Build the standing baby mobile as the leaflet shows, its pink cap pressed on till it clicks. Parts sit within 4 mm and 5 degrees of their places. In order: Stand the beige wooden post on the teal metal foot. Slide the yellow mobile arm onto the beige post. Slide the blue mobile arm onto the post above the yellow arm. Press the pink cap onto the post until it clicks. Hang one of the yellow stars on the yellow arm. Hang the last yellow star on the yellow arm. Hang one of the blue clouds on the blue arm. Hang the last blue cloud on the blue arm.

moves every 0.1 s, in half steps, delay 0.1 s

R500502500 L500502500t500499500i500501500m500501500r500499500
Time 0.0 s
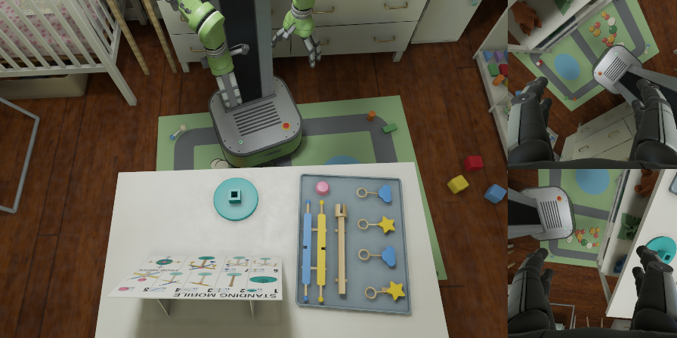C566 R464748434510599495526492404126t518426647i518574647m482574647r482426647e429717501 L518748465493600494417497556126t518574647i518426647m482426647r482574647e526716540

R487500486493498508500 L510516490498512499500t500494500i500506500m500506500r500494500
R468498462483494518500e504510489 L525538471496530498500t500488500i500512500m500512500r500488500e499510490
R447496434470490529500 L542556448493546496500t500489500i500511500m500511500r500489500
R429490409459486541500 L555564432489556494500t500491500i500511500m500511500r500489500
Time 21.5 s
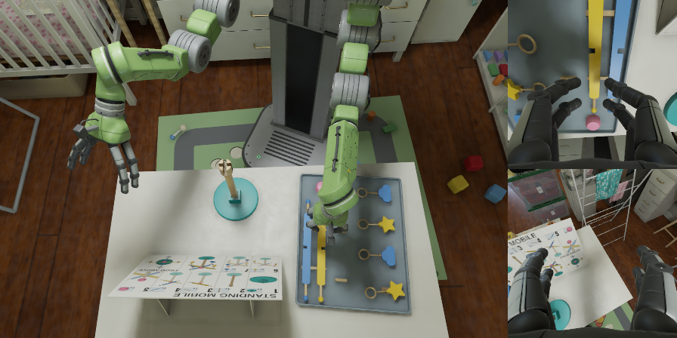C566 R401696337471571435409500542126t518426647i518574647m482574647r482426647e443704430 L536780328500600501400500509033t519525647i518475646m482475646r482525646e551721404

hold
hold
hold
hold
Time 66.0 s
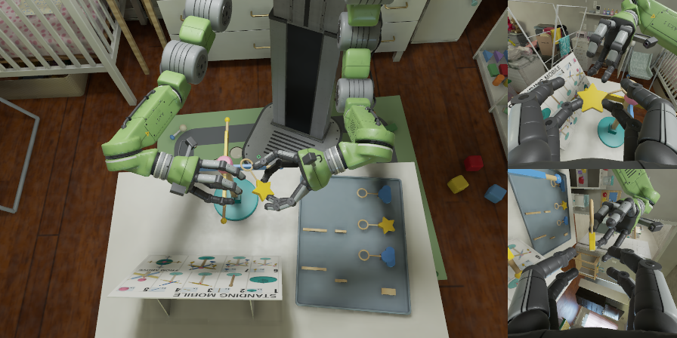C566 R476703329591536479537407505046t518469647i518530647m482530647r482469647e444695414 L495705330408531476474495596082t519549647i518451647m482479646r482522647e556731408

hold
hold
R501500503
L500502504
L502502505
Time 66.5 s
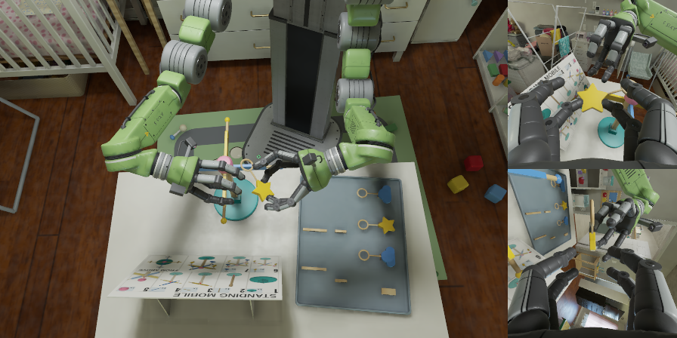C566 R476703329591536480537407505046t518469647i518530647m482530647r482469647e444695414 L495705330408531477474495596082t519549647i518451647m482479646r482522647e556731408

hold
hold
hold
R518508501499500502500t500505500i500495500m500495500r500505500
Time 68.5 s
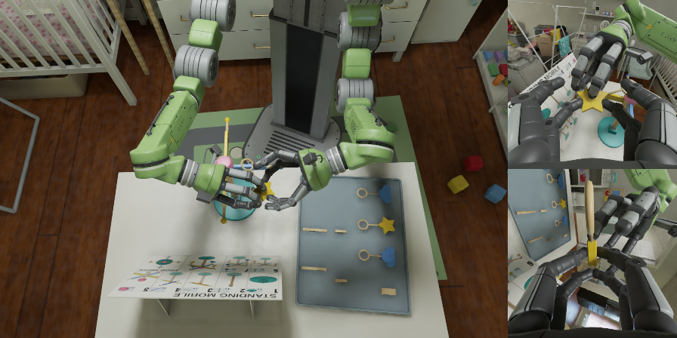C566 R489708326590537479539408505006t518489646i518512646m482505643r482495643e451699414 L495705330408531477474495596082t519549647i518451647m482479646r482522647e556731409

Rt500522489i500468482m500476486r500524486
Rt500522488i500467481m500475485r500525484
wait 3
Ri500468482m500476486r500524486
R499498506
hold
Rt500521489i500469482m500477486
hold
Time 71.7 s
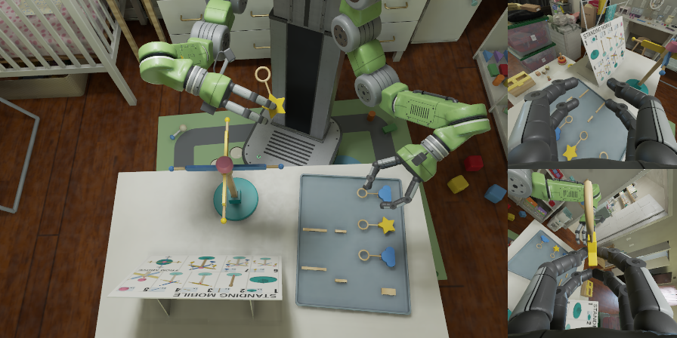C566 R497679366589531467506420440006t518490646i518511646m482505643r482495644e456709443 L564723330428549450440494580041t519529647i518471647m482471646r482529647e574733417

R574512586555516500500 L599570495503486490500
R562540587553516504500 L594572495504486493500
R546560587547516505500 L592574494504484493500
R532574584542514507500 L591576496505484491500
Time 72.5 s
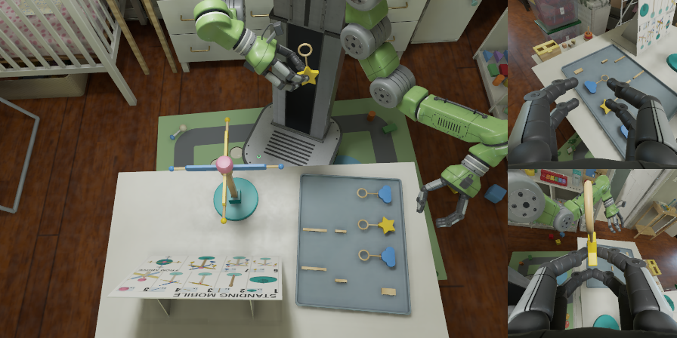C566 R516700401579556474489472405006t518490646i518511646m482505643r482495644e468715474 L605755327445559440425496566041t519529647i518471647m482471646r482529647e584734417

R509594576528510511500 L576582494503482490500
R508590573526510510500 L565572497503484490500
R506582567525510509500 L551554498502488492500
R502572558520510509500 L532534499501492494500
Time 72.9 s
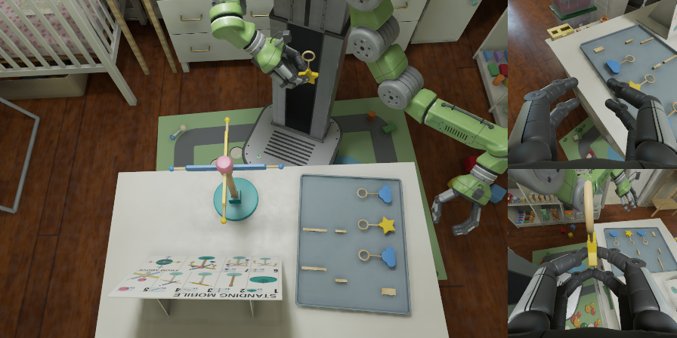C566 R519720416572566480482490402006t518490646i518511646m482505643r482495644e468719492 L620771325455563437418499557041t519529647i518471647m482471646r482529647e590734416

R502556547517508507500 L512516500
R501538530511504504500 L500504500501498498500
R499518513
Re505556471
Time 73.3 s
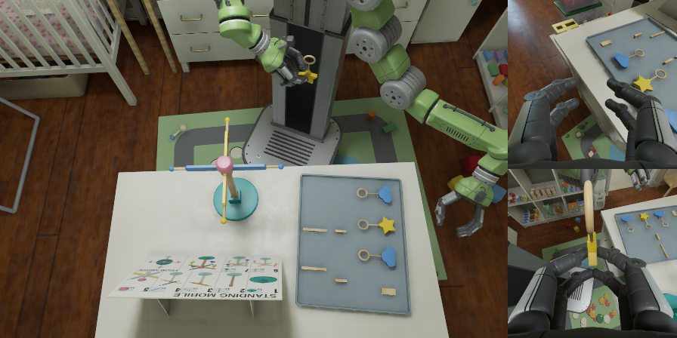C566 R519730425569571484477500403006t518490646i518511646m482505643r482495644e465721503 L623774325458564436416500555041t519529647i518471647m482471646r482529647e591734415

hold
Re506556469
Re506556469
hold
R499502502i499474487 L497500501
hold
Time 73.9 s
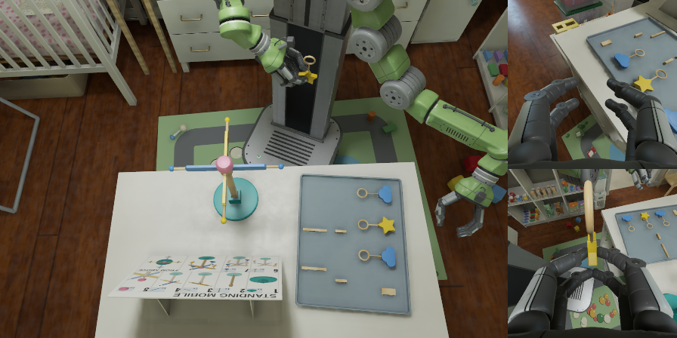C566 R519730425569571484477500403006t518490646i518511646m482505643r482495644e465721503 L623774325458564436416500555041t519529647i518471647m482471646r482529647e591734415

hold
hold
R499502502 B501497501
B506490505
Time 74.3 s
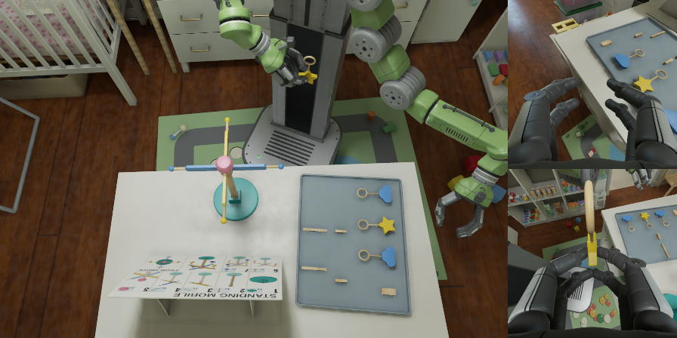C566 R519730425569571484477500403006t518490646i518511646m482505643r482495644e465721503 L623774325458564436416500555041t519529647i518471647m482471646r482529647e591734415

Ri499474486 B512480511
B519469517
B524460522
B529453525
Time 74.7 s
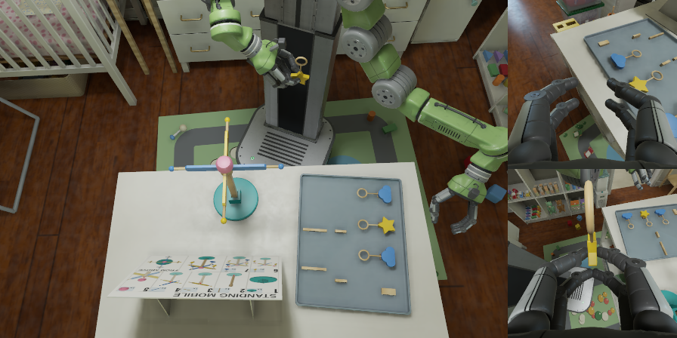C566 R511730424569571486481499402006t518490646i518511646m482505643r482495644e456721501 L619775328460564434414500552041t519529647i518471647m482471646r482529647e584734417

B531448528
Ri499474486 B533445530
Ri499474486 B534445531
Ri499474486 B533446530
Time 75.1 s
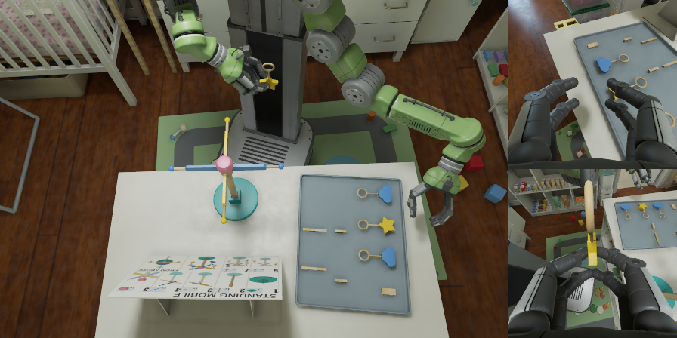C566 R488730419570571492490500401006t518490646i518511646m482505643r482495644e429721491 L604774333466564431410500544041t519529647i518471647m482471646r482529647e564734418

Ri499474486 B531450528
Ri499474486 B527455524
Ri499474486 B523462520
Ri499474486 B517471516
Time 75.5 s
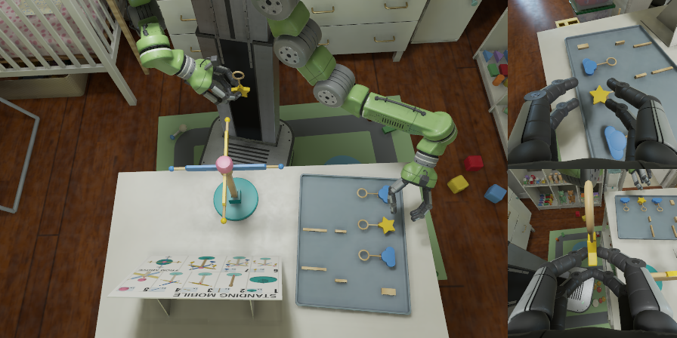C566 R469730413571571498498500400006t518490646i518511646m482505643r482495644e403721480 L591774336472565429407500537041t519529647i518471647m482471646r482529647e544734418

Ri499474486 B511482511
Ri499474486 B504492505
Ri499474486
Ri499474486
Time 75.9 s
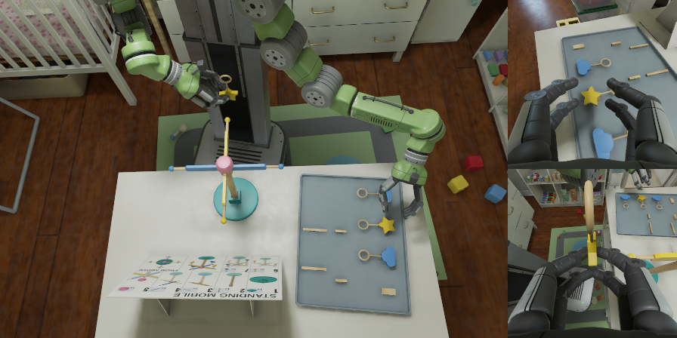C566 R463730411571571500500500400006t518490646i518511646m482505643r482495644e393721475 L587774337474565428406500534041t519529647i518471647m482471646r482529647e536734418

Ri499474486
Ri498474486
Ri498474486
Ri498474486
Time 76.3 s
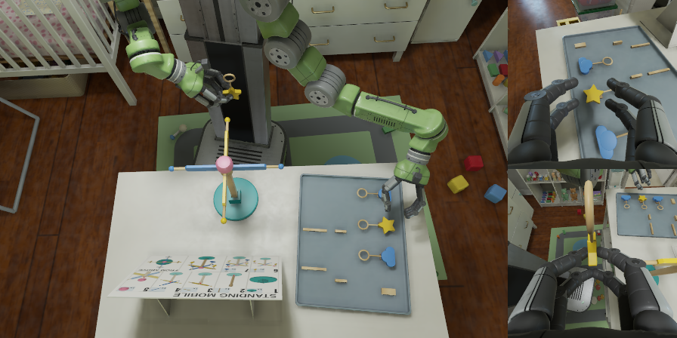C566 R464730411570571500500500400006t518490646i518511646m482505643r482495644e393721475 L588774338474564428406500534041t519529647i518471647m482471646r482529647e536734418

Ri498474486
Ri498474486
Ri498474486
R498504504i498474486 L499502502
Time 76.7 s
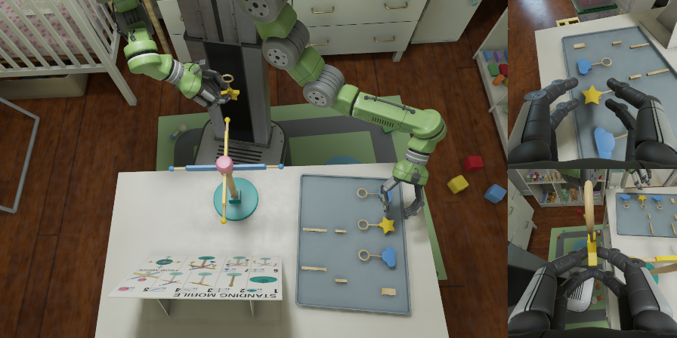C566 R464730411570571500500500400006t518490646i518511646m482505643r482495644e393721475 L588774337474564428406500534041t519529647i518471647m482471646r482529647e536734418

R489524508502494501500i498474486e502512501 L497514501e500498500
R479550513505488503500i498474486e504526500 L495528502500502500500e503498499
R474576511507484504500i498474486e508538498 L495522502e503500499
R475590500505484503500i498474486 L497510501e500502500
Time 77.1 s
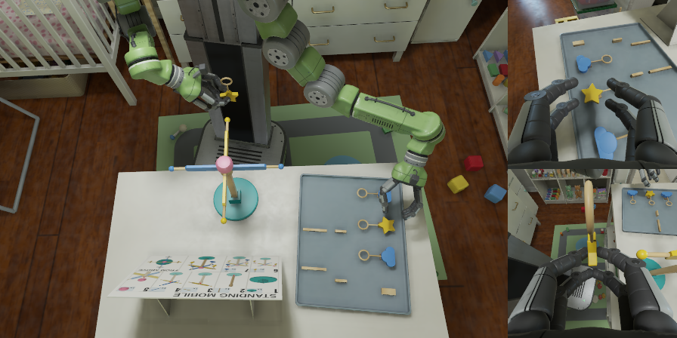C566 R461737413569572506506502400006t518490646i518511646m482505643r482495644e394724475 L587778338473564428406500535041t519529647i518471647m482471646r482529647e536733418

R489576471500496500500i498474486
R504552443496512498500i498474486
R510526440495518497500i498474486
R510512453493516496500i498474486
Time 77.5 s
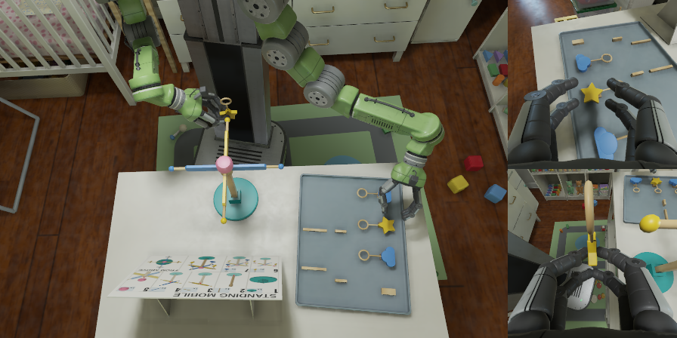C566 R460751405570571506506502400006t518490646i518511646m482505643r482495644e396731473 L587779338473564428406500535041t519529647i518471647m482471646r482529647e536734418

R506502473494510499500t501517492i498474486
Ri498474486
R499500502i498474486
Ri498474486
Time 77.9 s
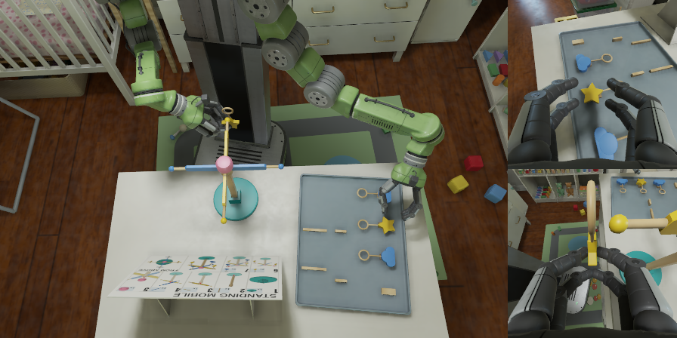C566 R461752399570571500500500400006t519489646i518511646m482505643r482495644e397732470 L587779337473564428406500535041t519529647i518471647m482471646r482529647e536734418

Ri498475487m500483491e498490504 L498502499e503486499
R496510498498500504500i498475487 L496520491
R496520491499500506500t500516492i498475487 L493540480
R496518482499498506500i498475487r500517491 L491548479
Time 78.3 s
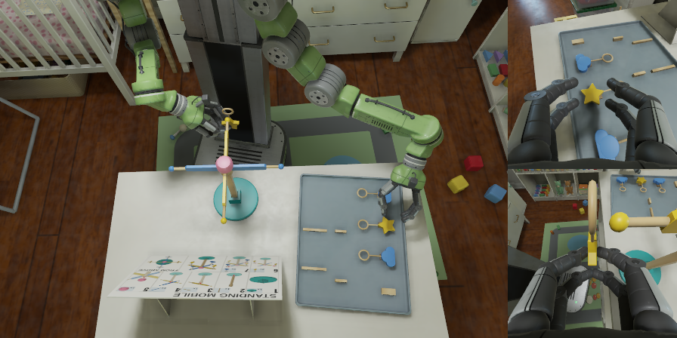C566 R461753399569572499500499400006t519489646i518511646m482505644r482495644e396731470 L587781336473564428406500535041t519529647i518471647m482471646r482529647e536732418

R497510473i498475487 L493542480
R499504470i499475487 L493538484
R499502470i499475487 L493532487
R497504473i499475487 L494520494
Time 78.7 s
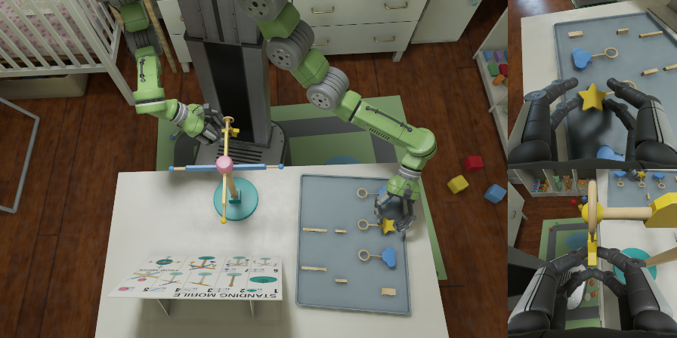C566 R461755393568574500501499400006t519489646i518511646m482505644r482495644e398732465 L585790332473564428406499535041t519529647i518471647m482471646r482529647e538731415

R496506477 L496508500
R499510486
R498516495
L499500502498502499500
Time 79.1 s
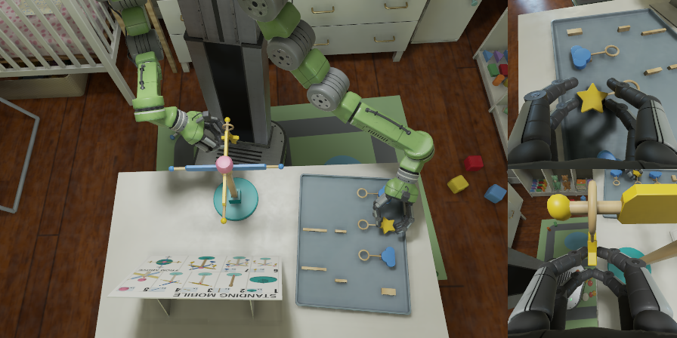C566 R461756388568574500501499400006t519489646i518511646m482505644r482495644e399732460 L585792331473564428406500535041t519529647i518471647m482471646r482529647e538731414

hold
R498502504 L499500502500500500500
hold
hold
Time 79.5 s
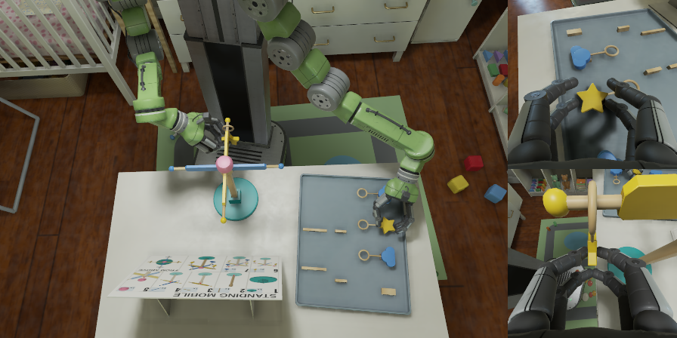C566 R461757388568574499501499400006t519489646i518511646m482505644r482495644e399733461 L585792331472564428407500536041t519529647i518471647m482471646r482529647e538731414

Lt500508500i500491500m500508500
Lt500521500i500486501m500510499
Li500486501m500512498r500493502
Li500487500m500512498r500488498
Lm500511498
